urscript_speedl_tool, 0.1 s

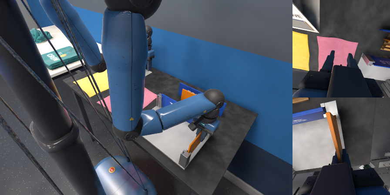R 237 601 444, 0 100 0, 73 0 -69, 10. L -6 514 928, 0 100 0, 73 0 -69, 42. Base. Camera 1502, -1 64 77, 100 1 0

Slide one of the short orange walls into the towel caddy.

speedl(in_tool([-0.007, -0.005, 0.106, 0.00, 0.00, 0.00]), a=5) # right
rq_move(255) # right
speedl(in_tool([0.000, 0.000, 0.000, 0.00, 0.00, 0.00]), a=5) # left
rq_move(141) # left
set_base([0.000, 0.000, 0.00])
